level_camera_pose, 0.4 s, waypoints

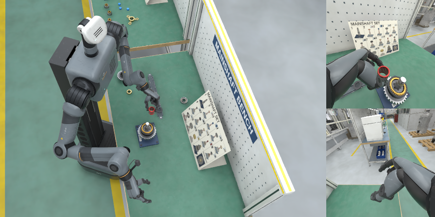R 15 1519 378, 67 74 6, 0 8 -100, 48, tips 17 2 124, 28 90 125, 6 44 75, -13 40 66. L 34 1708 940, -6 76 -64, -100 -9 -2, 19, tips 17 -20 123, 25 -67 125, 6 -45 64, -14 -43 57. Base. Camera 1922, 5 87 48, 100 -6 0
R504880344567574506500508400048t500500500i500500500m500500500r500500500 L508927485494576436400491498019t500500500i500500500m500500500r500500500 B500500500

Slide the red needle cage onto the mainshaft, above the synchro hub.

L503925476491576436400491503004t504480495i499520493
